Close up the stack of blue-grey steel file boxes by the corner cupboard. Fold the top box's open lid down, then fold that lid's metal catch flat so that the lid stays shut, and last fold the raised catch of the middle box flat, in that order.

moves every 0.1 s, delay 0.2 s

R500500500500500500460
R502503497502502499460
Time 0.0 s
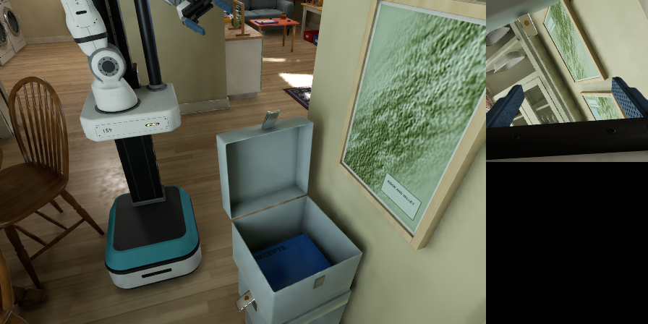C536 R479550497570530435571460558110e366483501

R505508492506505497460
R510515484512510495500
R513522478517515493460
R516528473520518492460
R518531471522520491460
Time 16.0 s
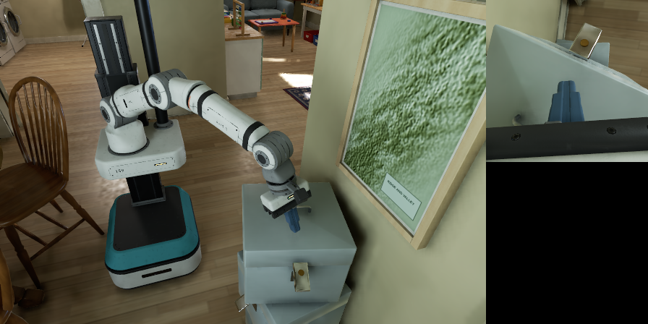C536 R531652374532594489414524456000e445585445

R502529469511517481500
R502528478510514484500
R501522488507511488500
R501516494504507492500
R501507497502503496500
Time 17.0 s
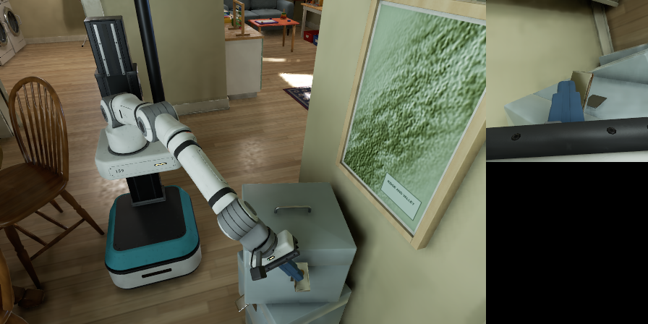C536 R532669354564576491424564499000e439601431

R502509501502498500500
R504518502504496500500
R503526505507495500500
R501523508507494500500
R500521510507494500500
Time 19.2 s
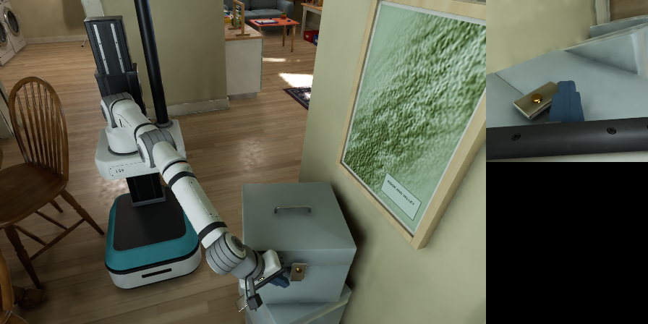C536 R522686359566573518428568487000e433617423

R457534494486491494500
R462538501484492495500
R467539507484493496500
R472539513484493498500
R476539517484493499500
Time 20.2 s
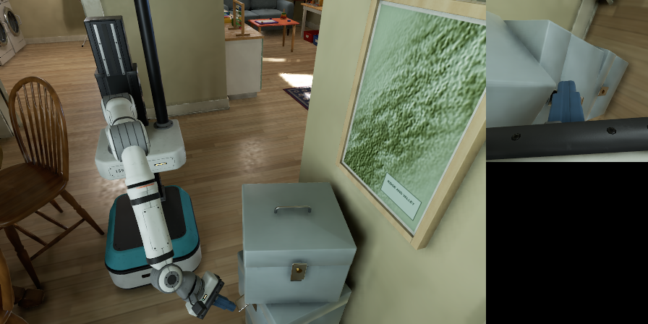C536 R489722365573568501448557436000e421610418

R500530520488495499500
R502523515490496500500
R502515510493498500500
R502506505
R501502502
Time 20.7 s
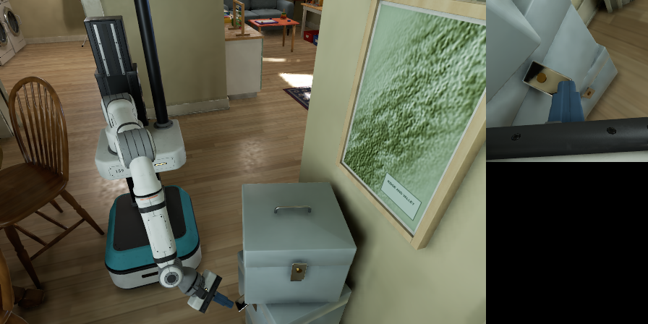C536 R488736374574567493454543422000e424615418

hold
hold
R506506502500499500500
R512513504
R514519506
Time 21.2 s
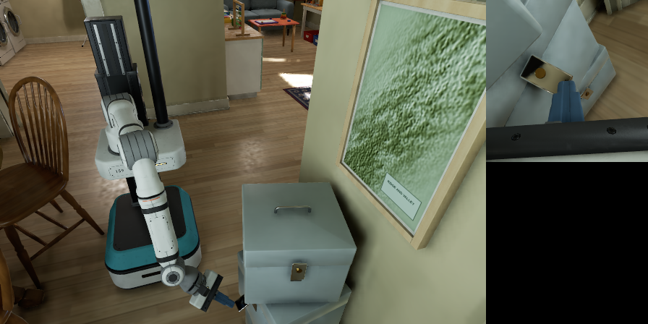C536 R489738375574566491454541421000e425616419

R513518506
R512517507
R512515506
R512513505
R513511506
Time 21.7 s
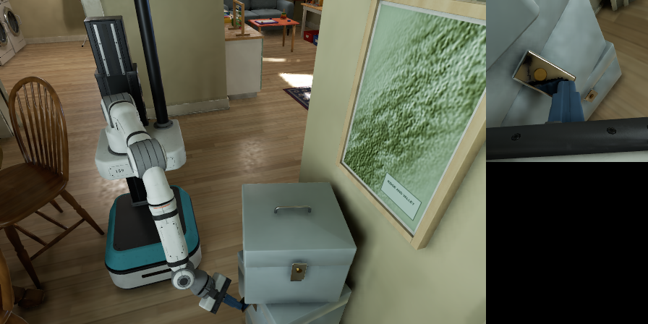C536 R495747378574567492455541421000e430624420

R513508506
R512506506
R510504505
R508503504
R505501502
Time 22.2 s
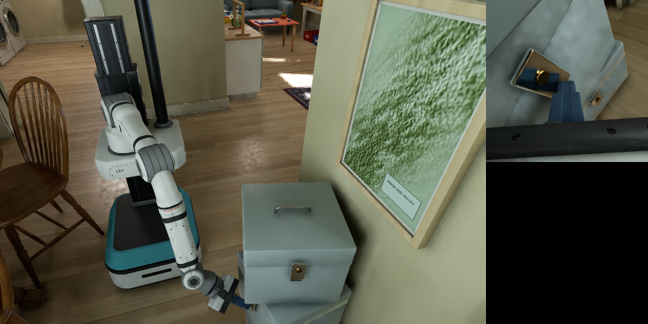C536 R502752381574567492455541421000e434630423

hold
hold
R494497498
R485493494500500500540
R473488491499501501540
R466484490498502503540
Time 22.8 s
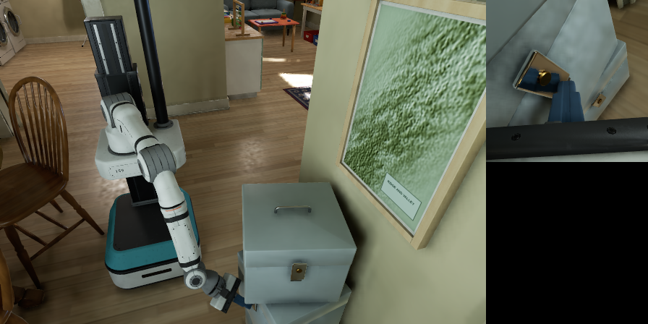C536 R501752381574567492455541421000e433629422

R460480491498503506540
R458477492497505509540
R457476493497506510540
R459477495497506510533
R464480497497505508500
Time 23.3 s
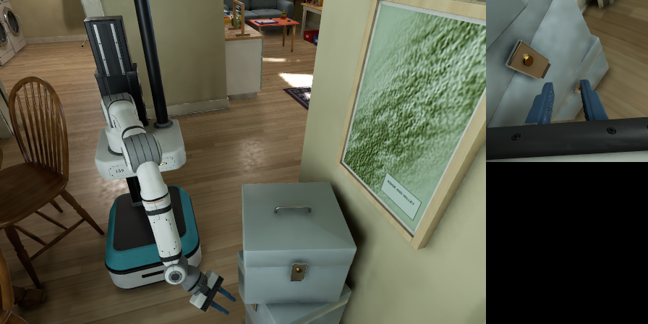C536 R485744377569571486448535422037e426616419

R473483499498504506500
R481488499499502505500
R488493499499501503500
R495497500
hold
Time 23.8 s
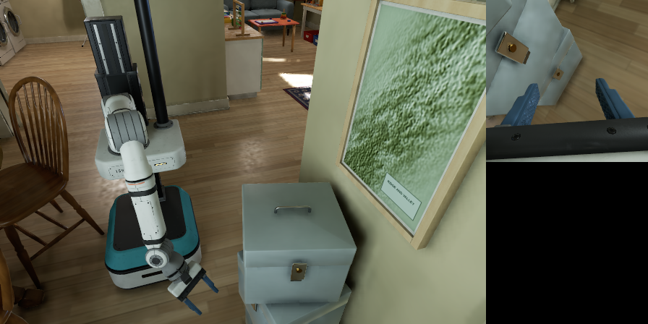C536 R468734375557579478438523425070e420600420

R500499500
hold
hold
hold
hold
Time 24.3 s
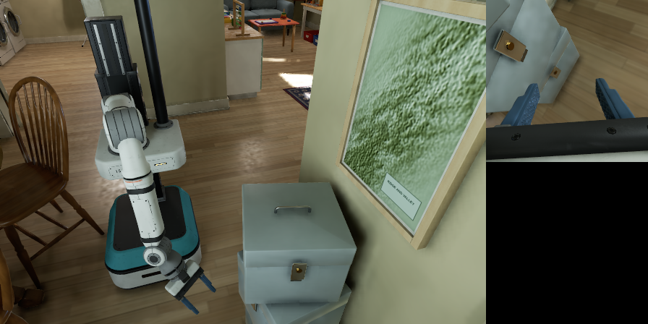C536 R467733375557579477438523425070e420599420

hold
hold
hold
hold
hold
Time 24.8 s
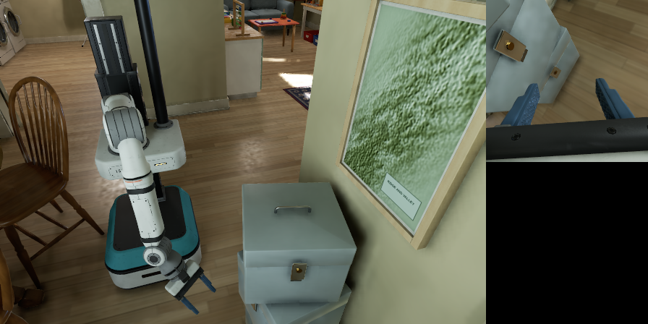C536 R467733375557579477438523425070e420599420

done
